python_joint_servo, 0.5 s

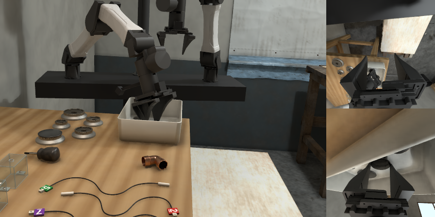R joints 33 57 57 43 85 -11, 518 0 18, 29 28 -91, -70 72 0, 54. L joints 41 8 88 83 90 42, 252 97 210, 2 -1 -100, -2 100 -2, 75. Camera 1573 -88 384, -95 11 -29, 11 99 5
right.servo_j([0.569, 0.998, 0.988, 0.747, 1.491, -0.184])
right.gripper.move(0.054)
left.servo_j([0.710, 0.132, 1.544, 1.441, 1.572, 0.727])
left.gripper.move(0.075)

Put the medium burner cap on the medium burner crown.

right.servo_j([0.541, 0.915, 0.895, 0.911, 1.480, -0.197])
right.gripper.move(0.044)
